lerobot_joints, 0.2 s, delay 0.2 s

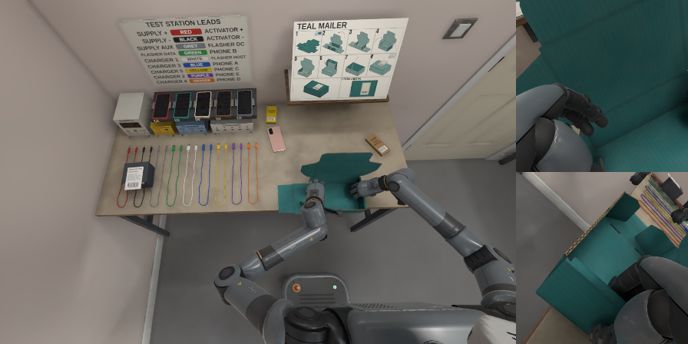R joints 27 39 -40 88 75 -64 -63, 542 -143 850, 9 -4 -100, 0 100 -4, 3, tips 17 41 121, 25 61 123, 6 61 122, -14 61 120. L joints 20 46 -57 117 5 -55 79, 517 60 937, 8 -29 -95, -99 4 -9, 79, tips 17 3 124, 28 -91 125, 6 -94 124, -17 -93 121. Torso joints 772. Base. Camera 191 300 1940, 41 2 -91, -2 -100 -3
{"right_j1.pos": 27.1, "right_j2.pos": 39.1, "right_j3.pos": -39.8, "right_j4.pos": 88.4, "right_j5.pos": 75.1, "right_j6.pos": -63.7, "right_j7.pos": -62.8, "right_grip.pos": 3, "right_thumb_x.pos": 16.7, "right_thumb_y.pos": 40.8, "right_thumb_z.pos": 121.1, "right_index_x.pos": 24.8, "right_index_y.pos": 60.5, "right_index_z.pos": 123.2, "right_middle_x.pos": 5.6, "right_middle_y.pos": 60.5, "right_middle_z.pos": 122.3, "right_ring_x.pos": -13.8, "right_ring_y.pos": 60.7, "right_ring_z.pos": 120.1, "left_j1.pos": 20.2, "left_j2.pos": 46.4, "left_j3.pos": -56.9, "left_j4.pos": 116.7, "left_j5.pos": 5.5, "left_j6.pos": -55.2, "left_j7.pos": 78.7, "left_grip.pos": 83, "left_thumb_x.pos": 16.7, "left_thumb_y.pos": 3.3, "left_thumb_z.pos": 123.8, "left_index_x.pos": 27.6, "left_index_y.pos": -91.4, "left_index_z.pos": 124.7, "left_middle_x.pos": 5.6, "left_middle_y.pos": -93.9, "left_middle_z.pos": 124.4, "left_ring_x.pos": -16.7, "left_ring_y.pos": -92.9, "left_ring_z.pos": 121.0, "t1.pos": 771.6, "forward.pos": 0.0, "left.pos": 0.0, "turn_left.pos": 0.0}

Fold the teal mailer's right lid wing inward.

{"right_j1.pos": 27.1, "right_j2.pos": 39.0, "right_j3.pos": -39.8, "right_j4.pos": 88.3, "right_j5.pos": 74.9, "right_j6.pos": -63.5, "right_j7.pos": -62.7, "right_grip.pos": 0, "right_thumb_x.pos": 22.7, "right_thumb_y.pos": 72.6, "right_thumb_z.pos": 103.1, "right_index_x.pos": 23.7, "right_index_y.pos": 46.3, "right_index_z.pos": 118.1, "right_middle_x.pos": 5.6, "right_middle_y.pos": 49.5, "right_middle_z.pos": 117.3, "right_ring_x.pos": -13.8, "right_ring_y.pos": 56.6, "right_ring_z.pos": 118.8, "left_j1.pos": 33.1, "left_j2.pos": 38.3, "left_j3.pos": -65.3, "left_j4.pos": 108.0, "left_j5.pos": 12.0, "left_j6.pos": -64.6, "left_j7.pos": 66.9, "left_grip.pos": 74, "left_thumb_x.pos": 16.9, "left_thumb_y.pos": -3.2, "left_thumb_z.pos": 123.9, "left_index_x.pos": 27.7, "left_index_y.pos": -89.5, "left_index_z.pos": 124.9, "left_middle_x.pos": 5.6, "left_middle_y.pos": -89.9, "left_middle_z.pos": 124.4, "left_ring_x.pos": -16.7, "left_ring_y.pos": -90.0, "left_ring_z.pos": 121.0, "t1.pos": 771.4, "forward.pos": 0.1, "left.pos": 0.0, "turn_left.pos": 0.0}
